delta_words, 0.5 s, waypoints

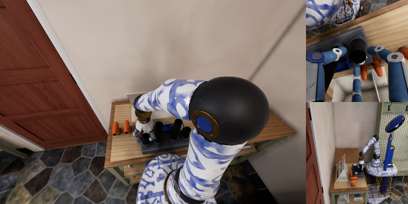R -40 590 301, 0 100 -4, -76 3 65, 51, tips 0 -34 146, 29 17 147, -29 16 147. Base. Camera 779, 0 73 69, 100 0 0

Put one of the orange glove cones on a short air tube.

R left 35 up 16 away 74 tipaway 1 ccw 9 close 1t500500500i500500500m500500499
